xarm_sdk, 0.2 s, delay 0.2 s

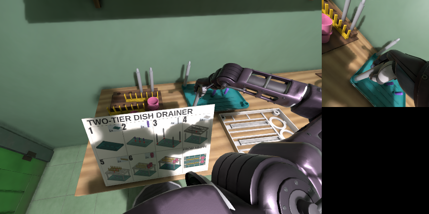R 408 -381 148, 0 -1 -100, 99 -16 0, 12, tips 11 27 104, 20 52 105, 5 52 105, -9 36 47, -18 35 42. Base. Camera 118 -36 564, 56 -27 -78, -43 -90 0
arm.set_servo_cartesian([408.4, -380.8, 148.3, -179.9, 0.3, 80.8])
arm.set_gripper_position(131)
arm.move_thumb(11.4, 26.6, 104.2)
arm.move_index(19.9, 51.7, 105.1)
arm.move_middle(4.9, 51.5, 105.1)
arm.move_ring(-8.9, 36.3, 46.9)
arm.move_little(-18.3, 35.2, 42.3)
base.move(0.0, 0.0, 0.0)

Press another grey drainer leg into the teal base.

arm.set_servo_cartesian([408.6, -380.9, 138.2, -179.9, 0.3, 80.8])
arm.set_gripper_position(0)
arm.move_thumb(12.9, 41.6, 99.3)
arm.move_index(18.4, 44.3, 102.8)
arm.move_middle(4.8, 44.9, 102.9)
arm.move_ring(-8.6, 36.1, 46.7)
arm.move_little(-18.0, 35.3, 42.2)
base.move(-0.1, -0.1, 0.0)
